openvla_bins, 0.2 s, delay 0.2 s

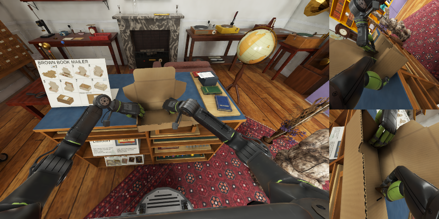R 31 10 689, 8 28 96, -85 -48 21, 0, tips 9 39 122, 17 50 125, 6 45 62, -10 43 56, -22 42 51. L -163 49 670, 12 44 89, -99 14 6, 9, tips 18 -42 123, 21 -67 125, 4 -66 125, -13 -65 121, -27 -65 109. Base. Head -4 47. Camera 1392, 0 -68 -73

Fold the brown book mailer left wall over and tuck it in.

128 128 128 128 128 128 0 128 128 128 128 128 128 128 128 128 128 128 128 128 128 128 128 128 126 151 120 130 1 128 130 129 128 126 129 128 126 129 128 127 129 128 128 128 128 128 128 128 128
